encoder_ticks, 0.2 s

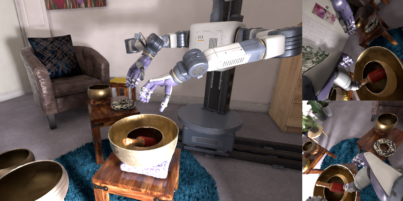R joints 81 38 -82 112 -130 94 -9, 593 -126 590, 54 45 -71, 17 -88 -44, 77, tips 15 1 124, 21 92 125, 4 93 125, -13 93 122, -27 91 109. L joints 88 34 -101 75 -50 37 104, 661 62 541, 33 -19 -92, 0 98 -20, 67, tips 15 -6 124, 21 -88 126, 4 -88 126, -12 -87 122, -27 -90 109. Torso joints 279. Base. Camera 1132 498 781, -68 -65 -33, -69 72 -1
2974,2483,1111,3324,574,3121,1940,77,15,1,124,21,92,125,4,93,125,-13,93,122,-27,91,109,3054,2429,904,2905,1480,2471,3237,67,15,-6,124,21,-88,126,4,-88,126,-12,-87,122,-27,-90,109,279,0,0,2048

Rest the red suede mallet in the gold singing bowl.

2975,2483,1111,3324,575,3122,1940,77,15,0,124,21,93,126,4,93,126,-13,93,122,-27,94,107,3075,2439,902,2921,1480,2481,3255,67,15,-6,124,21,-88,126,4,-88,126,-12,-88,122,-27,-90,109,279,0,0,2048
